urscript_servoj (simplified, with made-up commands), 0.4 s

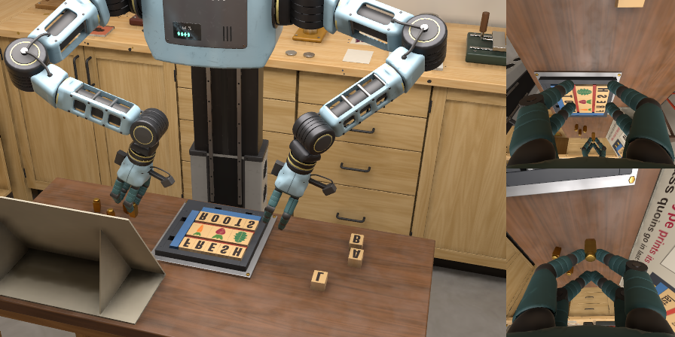R joints 67 31 -105 110 -118 93 -85, 332 -146 103, -6 -34 -94, 99 -16 0, 9, tips 19 -13 130, 19 13 130, -19 6 130, -19 -4 130. L joints 77 72 -111 120 -98 51 42, 350 214 129, -2 -31 -95, 100 -9 1, 45, tips 19 31 131, 19 -31 131, -19 -31 131, -19 31 131. Torso joints 910. Base. Camera 1583 391 991, -84 -16 -51, -19 98 0
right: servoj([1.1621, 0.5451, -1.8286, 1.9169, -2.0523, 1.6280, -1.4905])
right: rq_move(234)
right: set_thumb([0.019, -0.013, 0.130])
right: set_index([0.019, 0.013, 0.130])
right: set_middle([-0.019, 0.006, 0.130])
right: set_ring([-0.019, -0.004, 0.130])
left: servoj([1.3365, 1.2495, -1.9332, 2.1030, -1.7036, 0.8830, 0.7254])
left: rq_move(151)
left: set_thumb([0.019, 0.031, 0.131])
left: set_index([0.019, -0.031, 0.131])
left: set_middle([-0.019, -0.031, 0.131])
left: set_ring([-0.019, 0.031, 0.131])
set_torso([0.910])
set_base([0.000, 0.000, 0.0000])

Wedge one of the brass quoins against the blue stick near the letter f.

right: servoj([1.1285, 0.2262, -1.8035, 1.6314, -2.0230, 1.6418, -1.5174])
right: rq_move(255)
right: set_thumb([0.019, 0.010, 0.118])
right: set_index([0.019, -0.021, 0.108])
right: set_middle([-0.019, -0.027, 0.106])
right: set_ring([-0.019, 0.028, 0.106])
left: servoj([1.3363, 1.2501, -1.9333, 2.1051, -1.7050, 0.8821, 0.7268])
left: set_middle([-0.019, -0.030, 0.131])
left: set_ring([-0.019, 0.030, 0.131])
